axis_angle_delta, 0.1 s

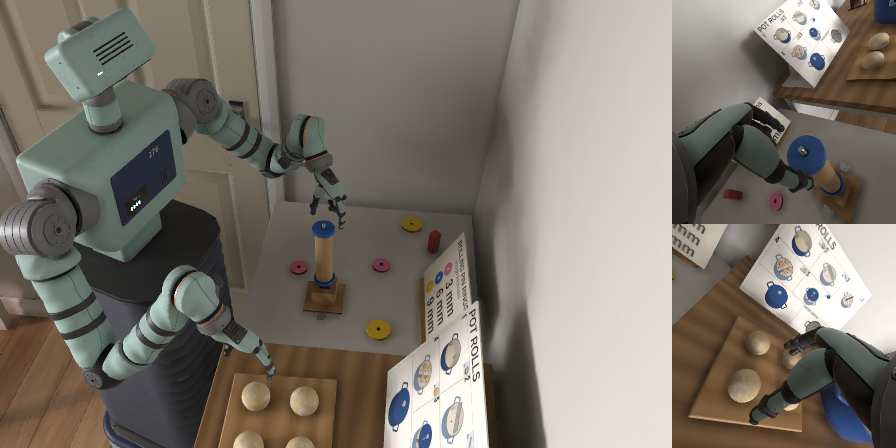R 426 -190 242, 0 0 -100, 100 0 0, 81, tips 13 -10 103, 18 89 104, 3 90 105. L 404 205 281, -5 -25 -97, -98 19 0, 47, tips 12 2 104, 13 -79 105, 5 -37 61. Base. Camera 872 -744 1262, -31 66 -69, 90 43 0

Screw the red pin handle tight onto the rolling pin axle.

right position: 0.0 0.0 0.0
left position: 2.6 3.9 0.9; rotation: 0.17 -0.05 0.98 7.6; gripper: 4.7; thumb: 0.0 0.1 0.0; index: 0.0 -0.1 0.0; middle: 0.0 0.0 0.0
base: 0.0 0.0 0.0
